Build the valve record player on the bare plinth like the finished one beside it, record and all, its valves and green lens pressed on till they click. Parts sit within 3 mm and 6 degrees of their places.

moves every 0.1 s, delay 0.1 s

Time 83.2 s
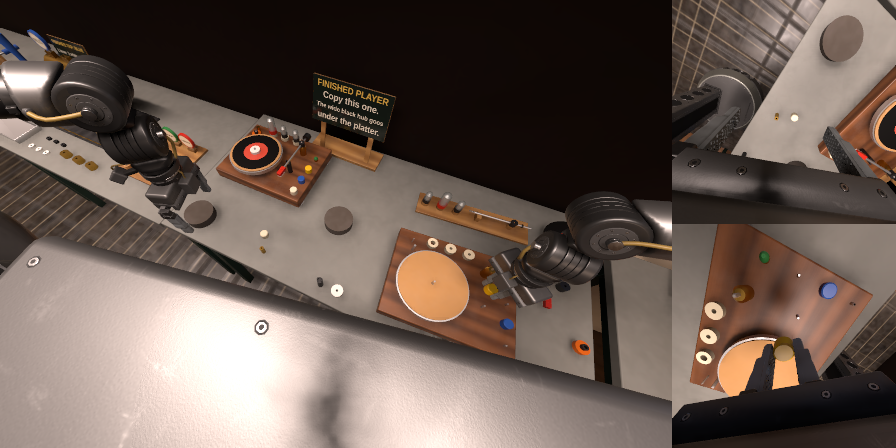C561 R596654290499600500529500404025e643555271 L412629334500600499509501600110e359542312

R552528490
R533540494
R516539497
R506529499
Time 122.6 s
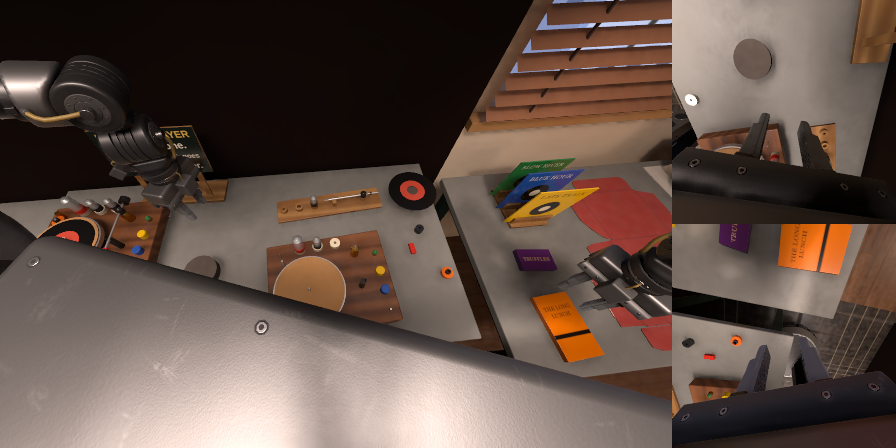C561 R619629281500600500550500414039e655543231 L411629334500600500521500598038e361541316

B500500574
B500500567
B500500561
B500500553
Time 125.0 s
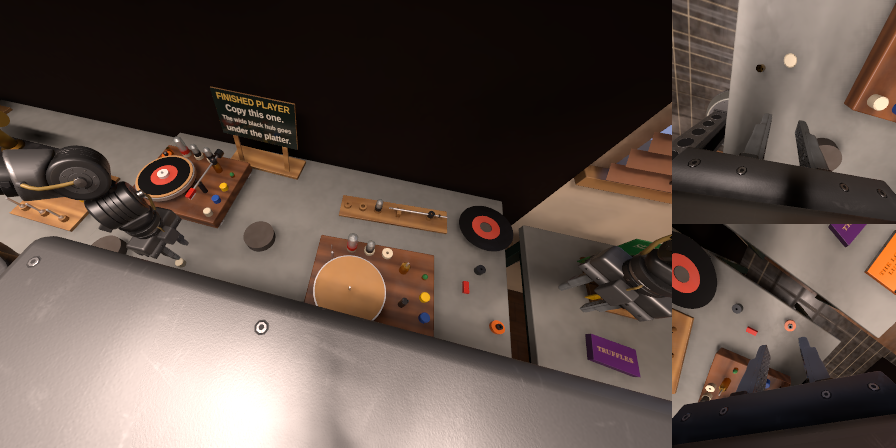C561 R620629280499600500550500414039e655543235 L389658317500600499523501597032e347554291

L466543474
L472537479
L483530486
L492522494500501500500
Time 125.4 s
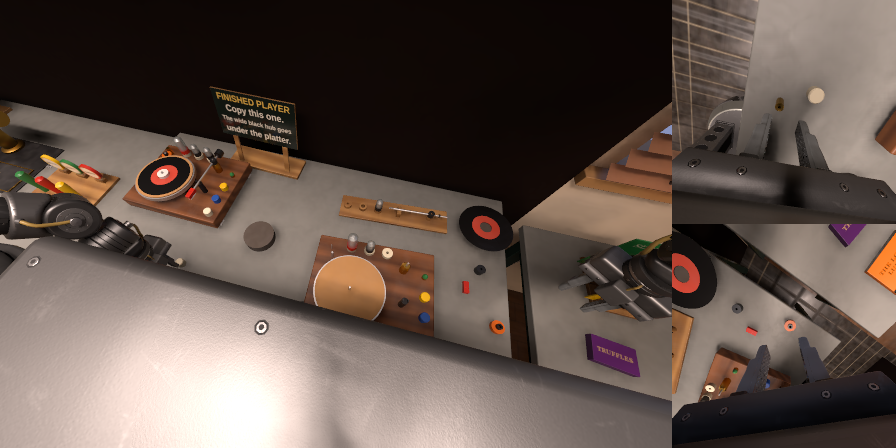C560 R620629280500600500550500414039e655543236 L377674307500600500523500597032e345556284

L499512499
hold
hold
hold
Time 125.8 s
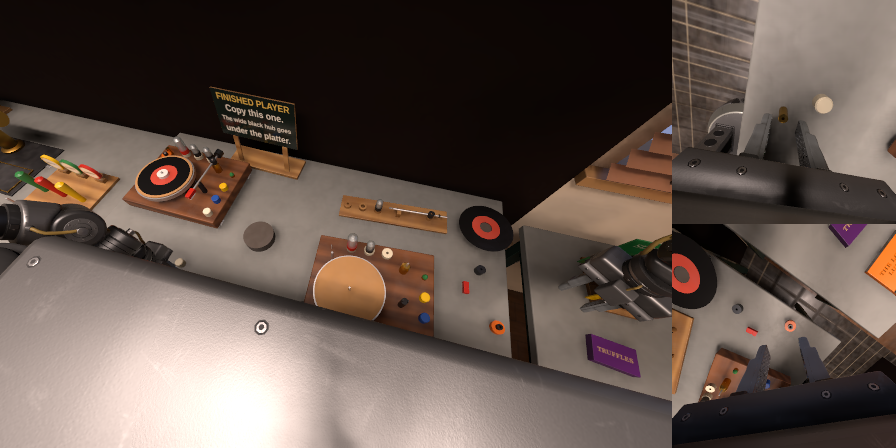C561 R620629280499600500550500414039e655543235 L376678306500600499524501597032e346557287

hold
L499508500
L499515500
L499517500
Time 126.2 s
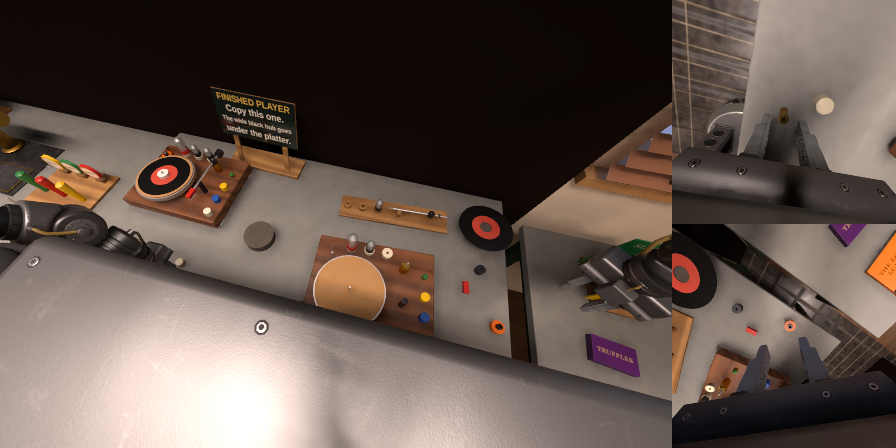C560 R620629280500600500550500414039e655543236 L375680306500600500524500597032e346557288

L500513500e504507508
L500508500e502506503
L500505499500500500468e501505500
L501502500
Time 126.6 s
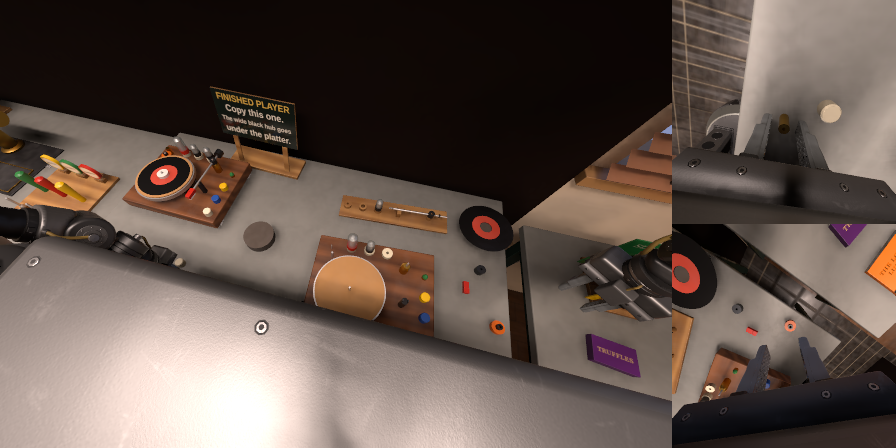C561 R620629280500600500550500414039e655543235 L375685306500600499524501597032e348560292

L500502500
hold
hold
hold
hold
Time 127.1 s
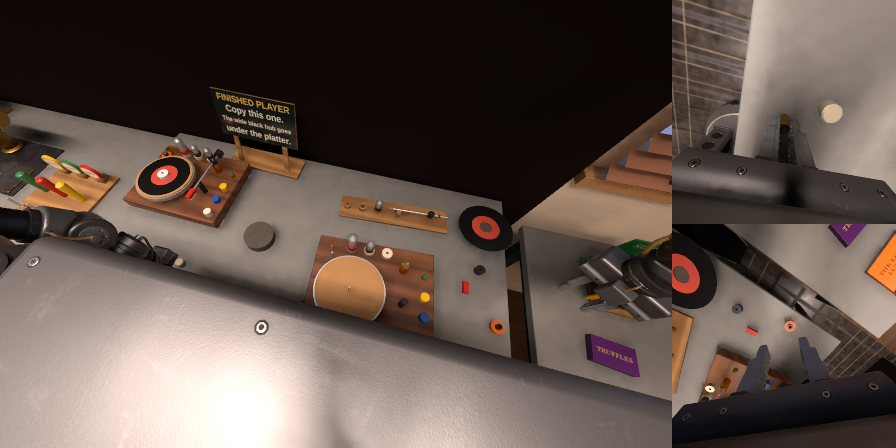C561 R620630280499600500550500414039e655543236 L375685306500600499524501597012e348561292

hold
L504491501
L511483502500501500500
L529480506500505500500
L546485509500508500500
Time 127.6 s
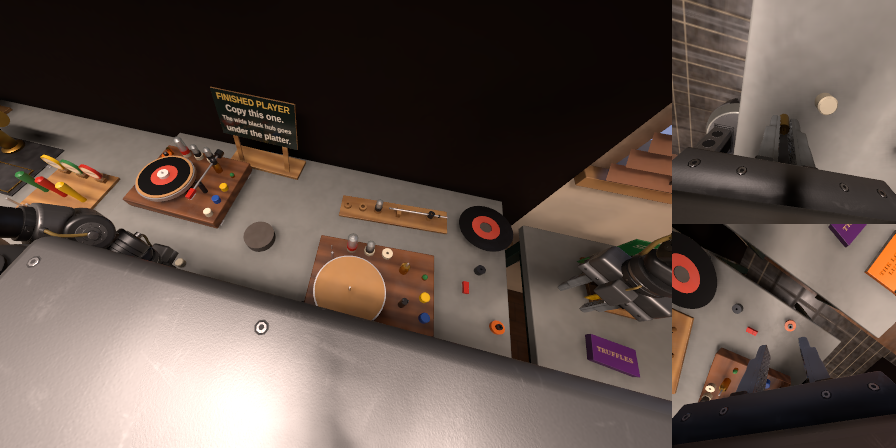C561 R620630280500600500550500414039e655543235 L378682307500600500525500597012e347560290

L562488512500511500500e518516535
L567488513500511500500
L570488514500512500500
L570488515500512500500
